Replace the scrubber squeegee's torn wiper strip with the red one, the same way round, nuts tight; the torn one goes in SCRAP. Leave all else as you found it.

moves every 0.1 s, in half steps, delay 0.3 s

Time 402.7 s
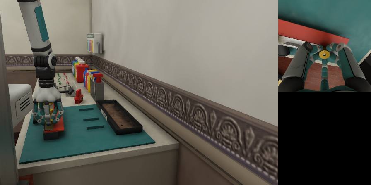C513 R405580466500600500470500404029t500477647i521493647m513518646r487518647l479493647e402426422

R499500498500604500500t500518492i477508486m487482486r515479486l524507486
R500500500500606500500t500525485i467512475m480474475r521471475l535510475
R502498499500606500500t500524485i467512474m480474475r520471475l534510474
R502498499500606500500m480474476l534509475
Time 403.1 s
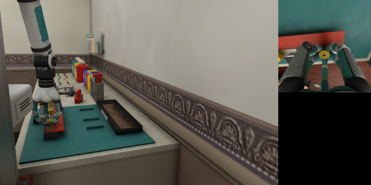C513 R405581466500600500425500434025t500479646i519493646m512515646r488518646l480494646e402426422

R502496499500606500500r517470476
R502496499500606500500i468513475
R502498499500606500500
R502496499500606500500
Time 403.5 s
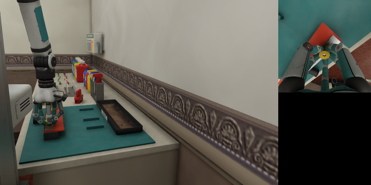C513 R405581466500600500400500497024t500480645i518492646m511515645r490518646l480495646e402426422

R502496499500606500500
R502498499500608500500
R503496497500608500500
R503496497500606500500i469514476
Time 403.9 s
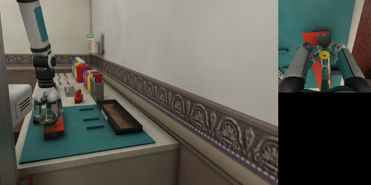C513 R405581466500600500433500574024t500480645i518493646m511515645r490518646l480495646e401426422

R503498497501606502500l534508475
R503496497501606502500i469514475m481474477r516469475
R503496497500606500500
R501498497498606501500
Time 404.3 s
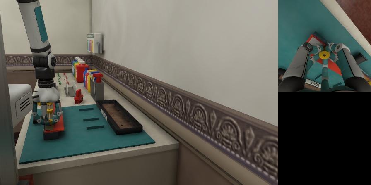C513 R405581466501600500495500600024t500480645i518493646m511515645r490518646l480495646e401426422

R503498497500606500500
R503496497500606500500
R500496496500606500500
R501498497500608500500
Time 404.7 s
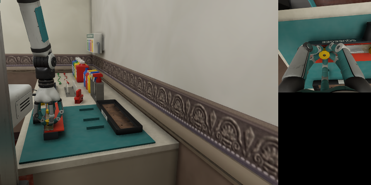C513 R405581466500600500574500568024t500480645i518492646m512515645r490518646l481495646e402426423

R501496497500608500500i470518476m477477477r514468476l534504476
R501496497500592500500i471522475m474479477r511467476l534500476
R502496499502552499500i472525475m471481477r508466477l533496477
R502496499i473527475m470483477r506465477l534491478
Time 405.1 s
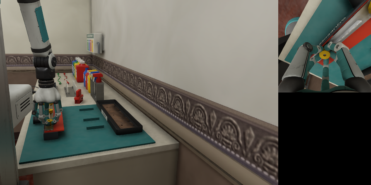C513 R405581466500600499600500497024t500480645i517487646m517511645r495519645l481501645e402426423

R502496499500506500500t501523485i473528474m468484477r504464476l534488477
Rt501523485i473529474m467485477l535487477
Rt501523485i473529474r503464476l535485477
R502496499500520500500t501523485i473529473m466486477r503463476l535484476
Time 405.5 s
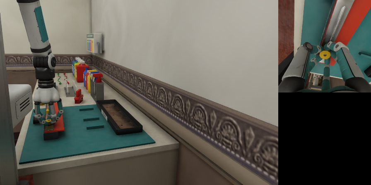C513 R405581466500600500597500475024t500480645i517487646m518509645r497519644l482503644e402426422

R500496500500560500500t501523485i470522473l536486475
R499496498500584500500t501524485i470517475m468486478r506466477l537488475
R499496498499558498500t501524485
R499496498499524498500t502524484i470516475m467487477l538487474
